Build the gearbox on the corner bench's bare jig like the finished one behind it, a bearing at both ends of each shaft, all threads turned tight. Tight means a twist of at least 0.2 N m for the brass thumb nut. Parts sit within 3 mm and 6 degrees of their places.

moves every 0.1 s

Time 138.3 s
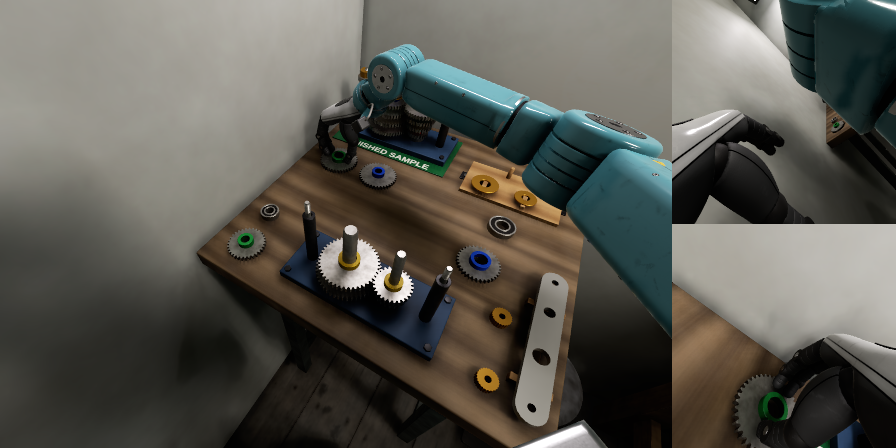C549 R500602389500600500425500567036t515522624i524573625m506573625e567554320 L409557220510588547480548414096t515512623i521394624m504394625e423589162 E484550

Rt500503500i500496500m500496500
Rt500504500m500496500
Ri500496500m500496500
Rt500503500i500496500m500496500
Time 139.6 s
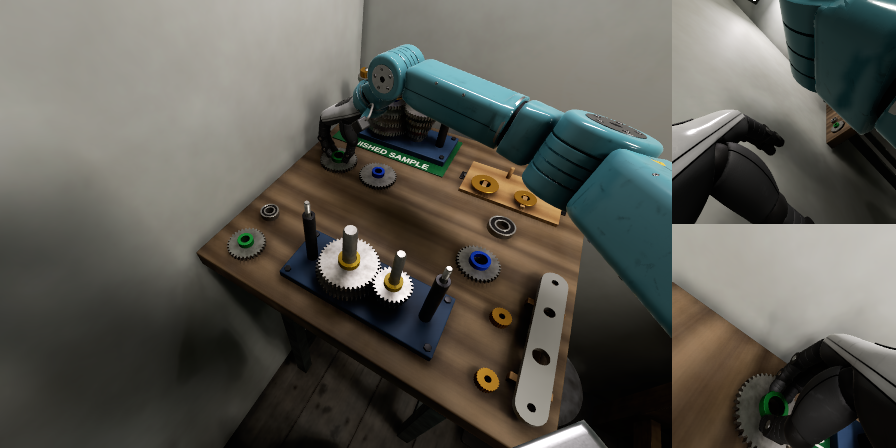C549 R500602389500600500425500567022t516527624i524564625m506565625e567554320 L409557220510588547480548414096t515512623i521394624m504394625e423589162 E484550

Rt501519494i498491497m500490496
Rt501520494
hold
Rt501518495i499492498
Rt501520494i499491497
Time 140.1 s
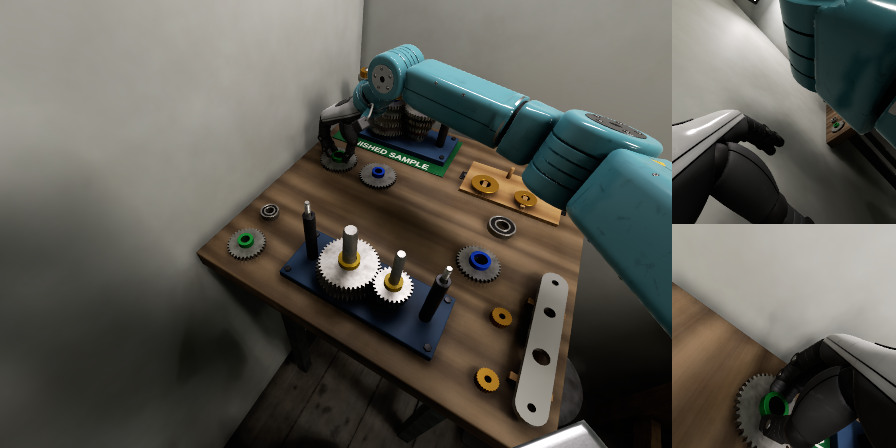C549 R500602389500600500425500567022t516527624i524564625m506565625e567554320 L409557220510588547480548414096t515512623i521394624m504394625e423589162 E484550

hold
R500500500
R500499500
R500497500t501517495i498492498m500491497
R500494499t501514497i499494499m500493498
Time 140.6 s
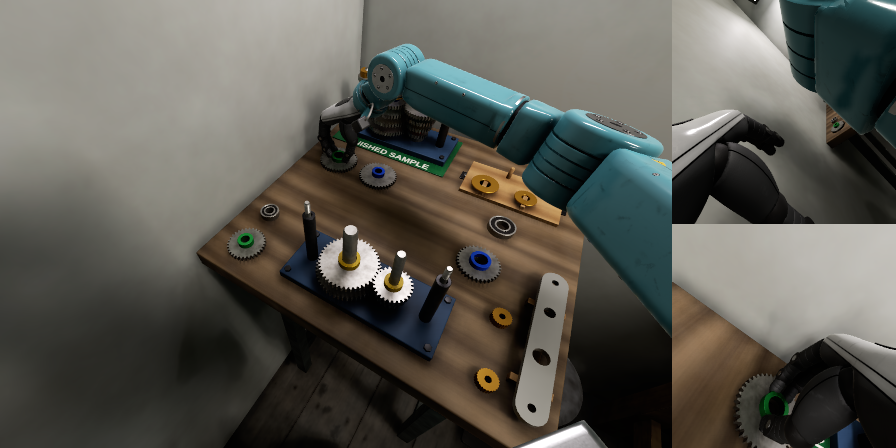C549 R500602389500600500425500567022t515527624i524564625m506565625e567554320 L409557220510588547480548414096t515512623i521394624m504394625e423589161 E484550

R500486495500499500500t501515496m500492497
R500478489500496500500t501517495i499492497m500491496
R501471476500491501500t501519494i498490497m499489496
R501469463500487501500t502521494
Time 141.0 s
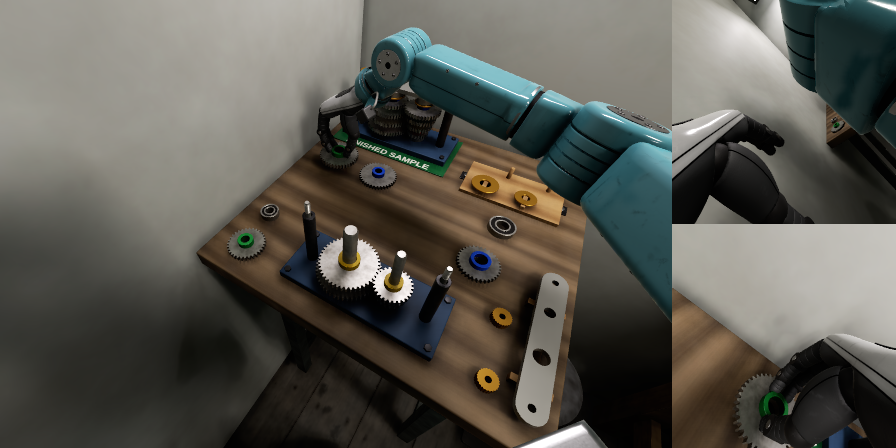C549 R501596385500600500423500563022t515527624i524564625m507565625e572552320 L409557220510588547480548414096t515512623i521394624m504394625e423589161 E484550

R502468457500485500500e528488495
R502468456499484500500e524487495
R502468456499484500500e520488495
R501469456499484500500e516489496
